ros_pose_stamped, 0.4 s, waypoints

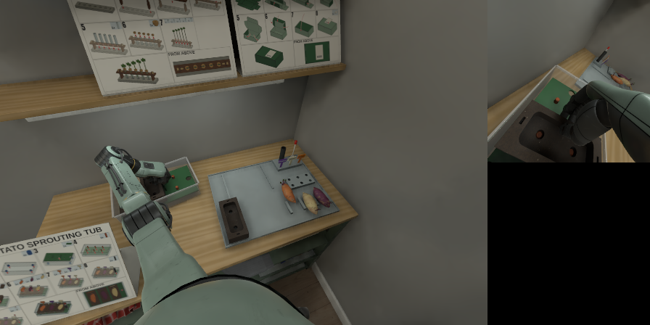R 763 216 93, 7 9 -99, 18 -98 -8, 8, tips 20 41 148, 32 67 150, 10 69 149, -13 52 68. Base. Camera 109 -22 798, 68 -19 -71, -27 -96 0
pose: {position: {x: 0.7630, y: 0.2162, z: 0.0932}, orientation: {x: -0.994, y: -0.091, z: -0.039, w: 0.043}}
gripper: {position: 0.0077}
thumb: {thumb_x: 0.0203, thumb_y: 0.0413, thumb_z: 0.1485}
index: {index_x: 0.0322, index_y: 0.0674, index_z: 0.1501}
middle: {middle_x: 0.0095, middle_y: 0.0689, middle_z: 0.1492}
ring: {ring_x: -0.0135, ring_y: 0.0521, ring_z: 0.0676}
base: {forward: 0.0000, left: 0.0000, turn_left: 0.000}

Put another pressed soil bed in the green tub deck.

pose: {position: {x: 0.7633, y: 0.2168, z: 0.0852}, orientation: {x: -0.994, y: -0.091, z: -0.041, w: 0.047}}
gripper: {position: 0.0000}
thumb: {thumb_x: 0.0213, thumb_y: 0.0458, thumb_z: 0.1470}
index: {index_x: 0.0321, index_y: 0.0655, index_z: 0.1491}
middle: {middle_x: 0.0095, middle_y: 0.0669, middle_z: 0.1482}
